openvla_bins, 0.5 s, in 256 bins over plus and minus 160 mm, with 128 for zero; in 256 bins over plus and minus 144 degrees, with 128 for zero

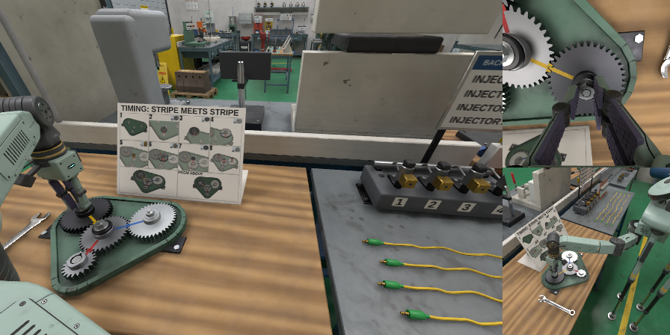R -467 91 577, 0 82 57, -98 -12 16, 19. Base. Camera 485, 0 -82 -57

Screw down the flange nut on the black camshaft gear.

128 128 127 128 151 144 33 128 128 128
